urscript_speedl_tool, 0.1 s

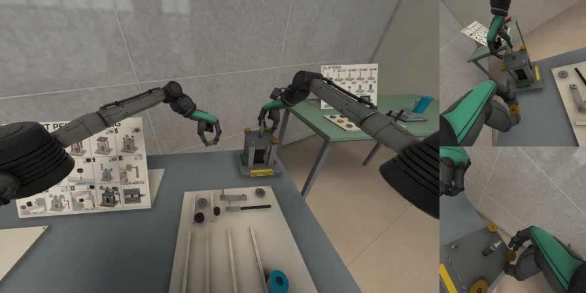R 192 290 542, 0 100 -1, -47 1 88, 34, tips 15 22 125, 23 71 125, 6 71 125, -10 41 66, -21 39 60. L -41 307 474, 9 99 -14, -89 1 -47, 17, tips 14 -29 124, 23 -59 125, 6 -62 125, -10 -43 56, -22 -42 51. Base. Head 6 21. Camera 1208, -2 57 82, 100 3 0

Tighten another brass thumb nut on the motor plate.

speedl(in_tool([0.000, 0.000, 0.000, 0.00, 0.00, 0.00]), a=5) # right
rq_move(193) # right
set_thumb([0.000, 0.014, 0.000]) # right
set_index([0.000, -0.010, 0.000]) # right
set_middle([0.000, -0.013, 0.000]) # right
set_ring([0.000, 0.000, 0.000]) # right
set_little([0.000, 0.000, 0.000]) # right
speedl(in_tool([0.000, 0.000, 0.000, 0.00, 0.00, 0.00]), a=5) # left
rq_move(251) # left
set_thumb([0.000, 0.000, 0.000]) # left
set_index([0.000, 0.000, 0.000]) # left
set_middle([0.000, 0.000, 0.000]) # left
set_ring([0.000, 0.000, 0.000]) # left
set_little([0.000, 0.000, 0.000]) # left
set_base([0.000, 0.000, 0.00])
set_head([0.00, 0.00])
